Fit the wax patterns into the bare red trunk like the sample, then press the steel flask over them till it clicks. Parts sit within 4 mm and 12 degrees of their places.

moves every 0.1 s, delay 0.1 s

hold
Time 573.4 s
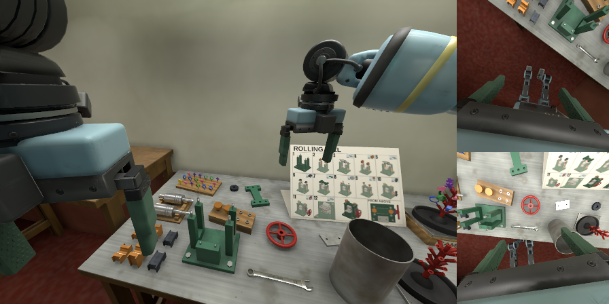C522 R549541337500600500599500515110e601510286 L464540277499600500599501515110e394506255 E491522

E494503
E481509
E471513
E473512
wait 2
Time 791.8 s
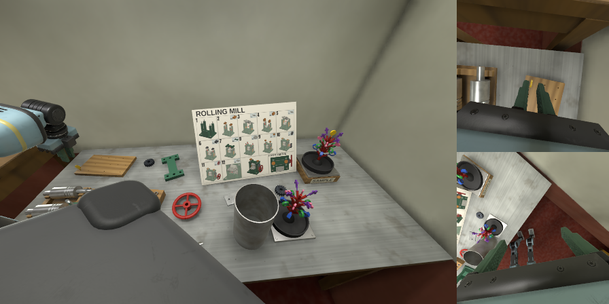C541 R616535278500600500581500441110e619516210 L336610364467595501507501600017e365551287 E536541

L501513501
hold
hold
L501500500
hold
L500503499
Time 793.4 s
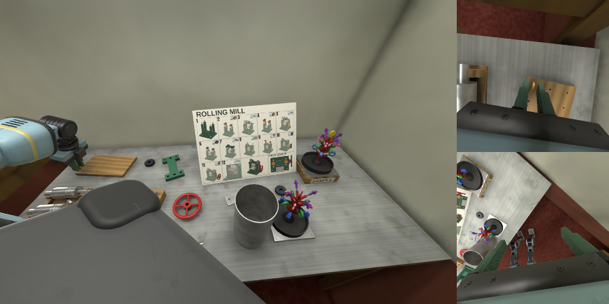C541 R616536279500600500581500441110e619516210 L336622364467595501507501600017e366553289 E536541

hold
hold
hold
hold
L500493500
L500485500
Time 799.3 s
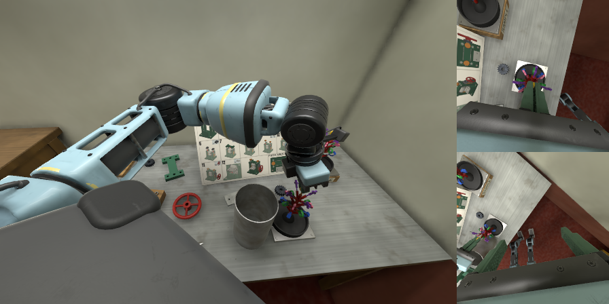C541 R616536279500600500581500441110e619516210 L551587311531595502507500400002e463541339 E536541

L499506500
L500504500
L500502500501500500500
L500500500
hold
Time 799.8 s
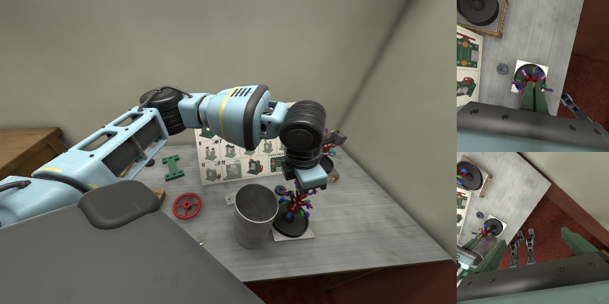C541 R616536279500600500581500441110e619516210 L551589311531595503507501400002e463542339 E536541

L500499500500500500514
hold
hold
hold
R499500500
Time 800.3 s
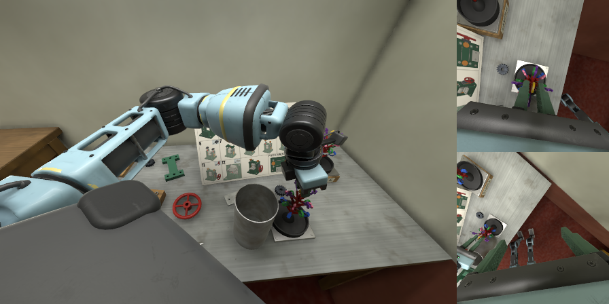C541 R616536279500600500581500441110e619516210 L551589311531595503507501400016e463542339 E536541

R494502500499504501500 L500495500
R487504500498508502500e498494500 L499487500
R477508499496515504500e496488499 L499476501
R466511499494521506500e494485499 L498469504
R456515499493527508500e493485500 L492473518499500502500
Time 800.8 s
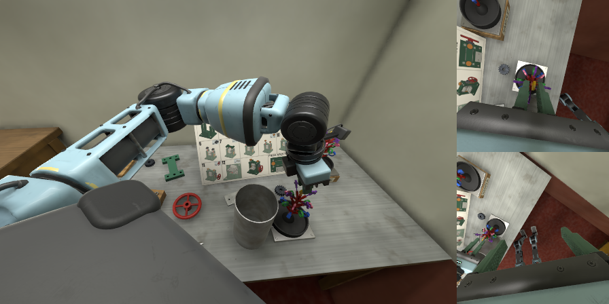C541 R611538279497600497573500432110e618514210 L551583311532595503507501400016e462539338 E536541

R449517500493532510500e495490500 L486482536499500503514
R446519501494535512500e500499499 L481491547499500504500
R445518502495535513500e503503496 L480494549500500504500
R445518503497535514500e505506494 L481497549500500504500
R445519503499535514500e506507492 L481498549500500504500
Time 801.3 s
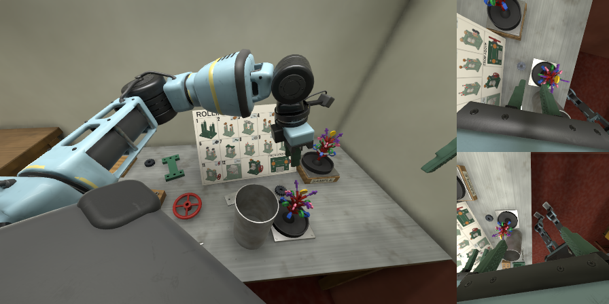C541 R582548279473596495518500402110e617511209 L543574332526597502507500400030e453536340 E536541

R445518504501535514500e505503489 L481498549500500504500
R445517505503535514500 L481497547500500504500
R446517507505535513500 L483498542500500503500
R448517507506535513500 L486498535500500502500
R456514506506530511500e492482496 L491499523
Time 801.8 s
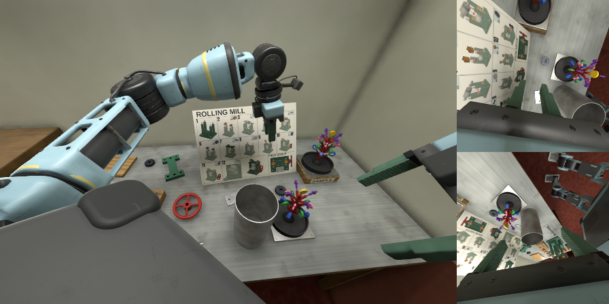C541 R553558282456587523454500411110e618510204 L533573357519598501507500400030e449536340 E536541

R464511504506524508500e484471499 L495500512501500501500
R470509504507521506500e477463502 L497500507e500496500
R474508504506518505500e471461505 L498500505500499501500
R480507503504513504500
R484508503503511503500e470471509
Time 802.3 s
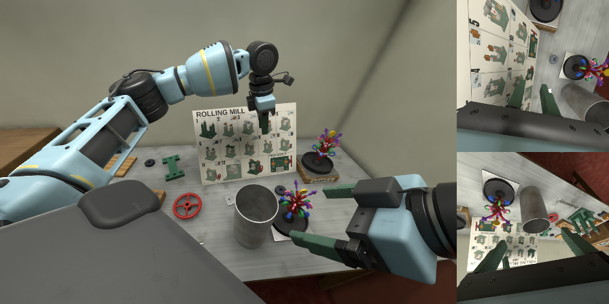C541 R536563284460578548424501435110e608495205 L531573363518598501507500400030e449535340 E536541

R486507502503510502500e474477510
R486508501502510502500e483490514
R485509501502510502500e497507520
R486511505503509502500e509523528
R487519511503507502500e514537537
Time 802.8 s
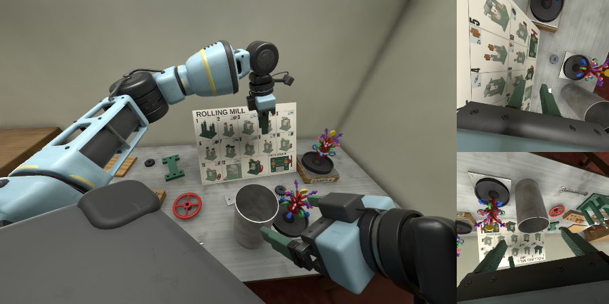C541 R528568285467574559413500451110e598487212 L531573363517598501507500400030e449535340 E536541

R489524513502505502500
R492520510
R496511505501501500500
R499505501
R500502500
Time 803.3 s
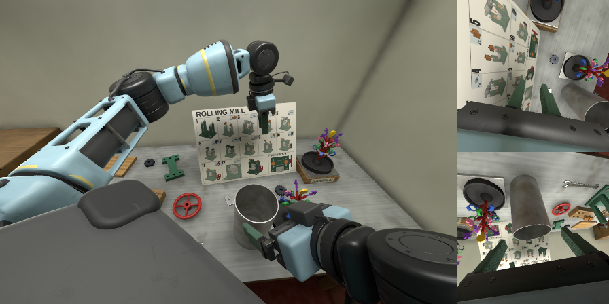C541 R523577290470571564409500458110e602502227 L531573362517598501507500400030e449535340 E536541

hold
hold
R499504504
R498509508
R497516513
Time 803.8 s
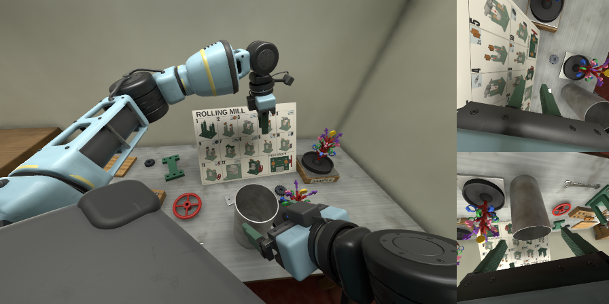C541 R523578291470571564409500458110e602503228 L531573363517598501507500400030e449535340 E536541

R495520518e495518520
R494523520e492519522
R493523520e492519521 L500500500
R493520518e493518518
R493517515e494516515
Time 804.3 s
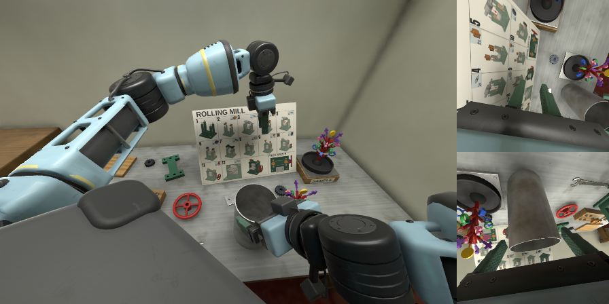C541 R520590301470571564409500458110e598515240 L531573363517598501507500400030e449535340 E536541

R495512511e495513511
R497509508e497508507
R499505504
hold
hold
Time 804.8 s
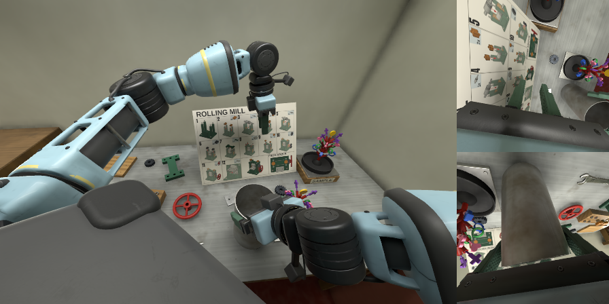C541 R518595305470571564410500457110e596518244 L531573363517598501507500400030e449535340 E536541

R500500500500500500480
hold
hold
R501500501
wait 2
R501494501
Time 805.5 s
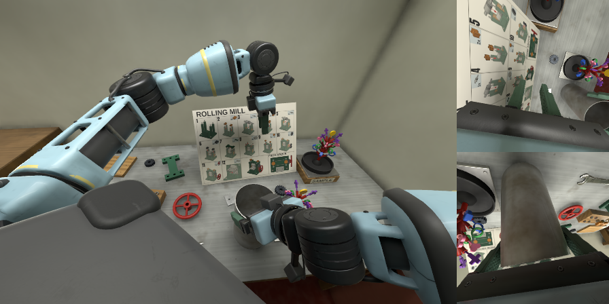C541 R518595305470571564410500457108e596518244 L531573363517598501507500400030e449535340 E536541

R501487501
R500475501e497477491
R500465500e494469487
R500454499e494461480
R500447499e493460476
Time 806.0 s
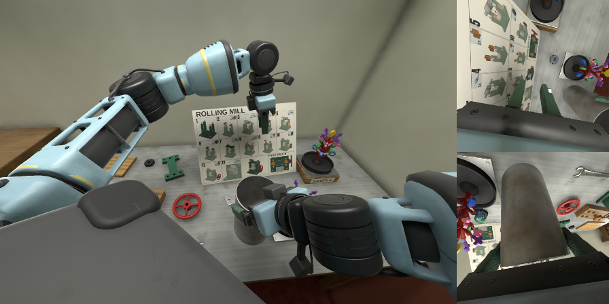C541 R518584305470572563409500458108e595510241 L531573362517598501507500400030e449535340 E536541

R500444500e499469475
R500443501502500500500e506484479
R501442501e511494482
R502443502e510497485
R507445503501501501500e508494484
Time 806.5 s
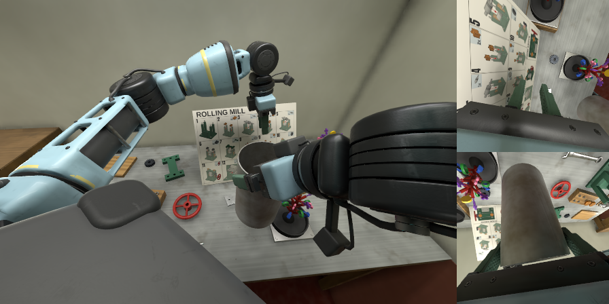C541 R518555305470572563410500457108e595497229 L531573363517598501507500400030e449535340 E536541

R513449504e511500487
R530468508502502501500e521515489
R546491512501503501500e527523488
R553502513501503501500e525521485
R548501512501503500500e521517485
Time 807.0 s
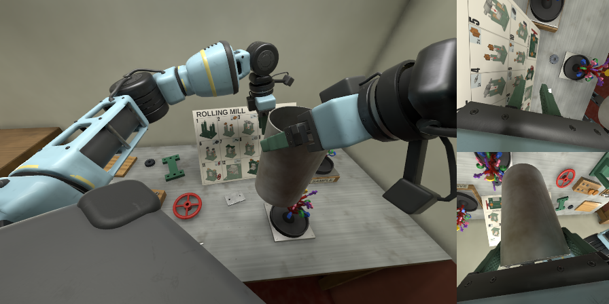C541 R533540309472571564408500460108e604501223 L531573363517598501507500400030e449535340 E536541

R539502509e515514489
R530501507501502500500e511510491
R521500505e507507494
R514498503e504504496
hold
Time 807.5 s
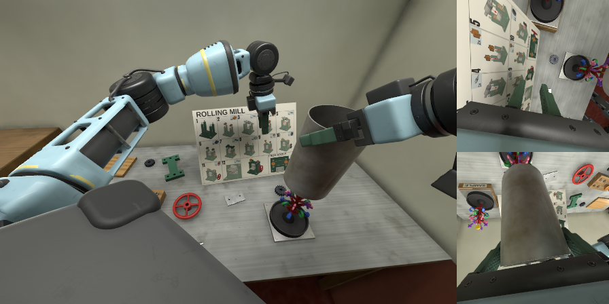C541 R550542313474571566407500463108e612508217 L531573363517598501507500400030e449535340 E536541

R501497499
hold
hold
R500504499499500500500
R500511499
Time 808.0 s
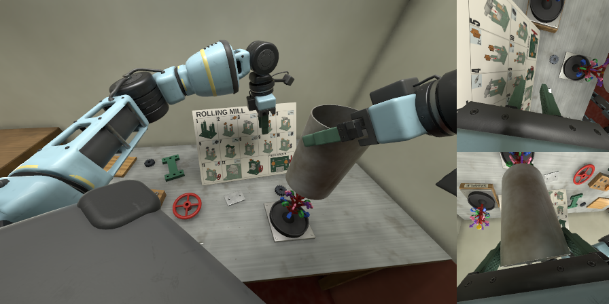C541 R551542313474571566407500463108e612508217 L531573362517598501507500400030e449535340 E536541

R499521499499500500500
R499527499
R500532498499500500500
R500534498e503511504
R500535498e502511505
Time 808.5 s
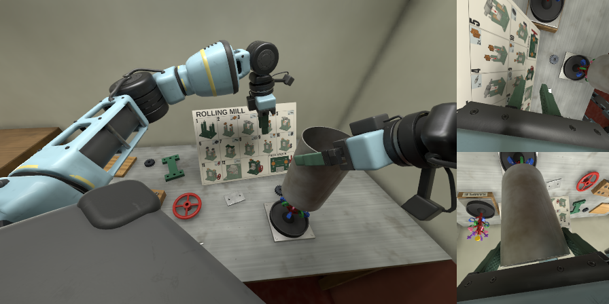C541 R551558314474572564407500463108e614514219 L531573362517598501507500400030e449535340 E536541

R499535498e502513506
R500534498e503517506
R500534498e503518506
R500532499e502518507
R499527499e502514506
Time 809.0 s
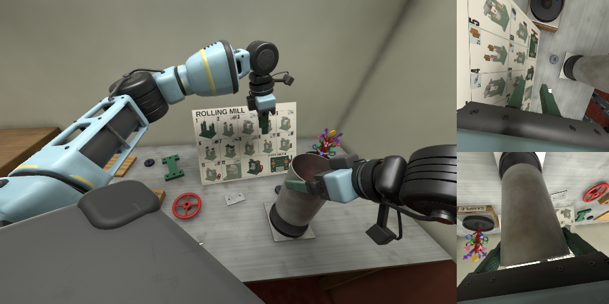C541 R551578314475572564407500463108e615523222 L531573362517598501507500400030e449535340 E536541

R499519498e501510504
R500512498e500508501
R500503499e500504501
R500498499
hold
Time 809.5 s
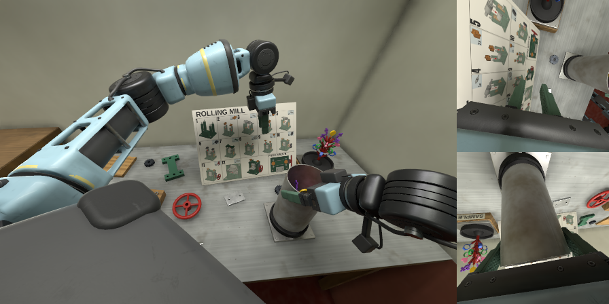C541 R551585314475572564407500463108e616527224 L531573362517598501507500400030e449535340 E536541

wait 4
R500497499
hold
hold
R500501500
R501505500501500500500
R501508500
R500508499
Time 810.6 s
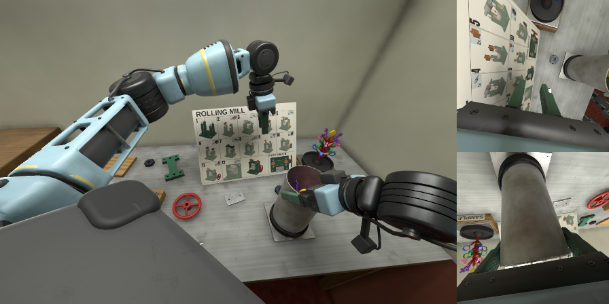C541 R551587314475572565407500463108e616529224 L531573362517598501507500400030e449535340 E536541

R500507499
R500507499e499504502
R500507499e499504502
R500509499e500505501
R500512499e500508502
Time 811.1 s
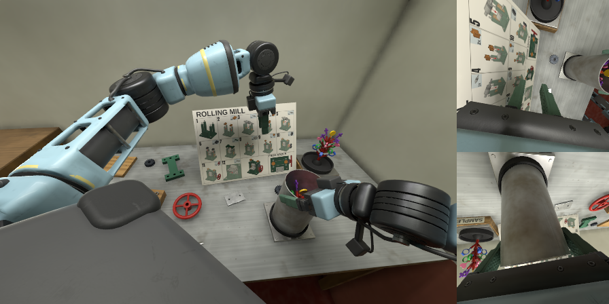C541 R551590314475571565407501463108e617531225 L531573363517598501507500400030e449535340 E536541

R500515499e500510503
R501517499e500511503
R500518498e499511504
R500520498e499510504
R500521498e499510504
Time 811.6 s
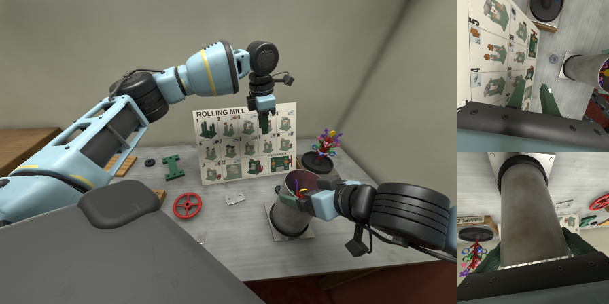C541 R551590315474570567407501463108e617532225 L531573363517598501507500400030e449535341 E536541

Re499510504
hold
hold
R501514498
R501507498
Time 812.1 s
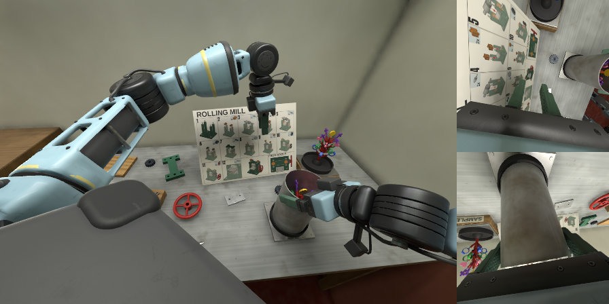C541 R551590315474570567407501464108e617533225 L531573363517598501507500400030e449535341 E536541

R500502498
R500499499
R500497499e497490502
R500496499
hold
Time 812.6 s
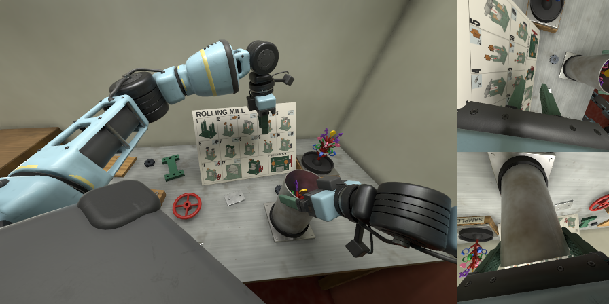C541 R551589314475571566407501463108e616530224 L531572362517598501507500400030e449535340 E536541

hold
hold
hold
R500499499499500501510
R500501499
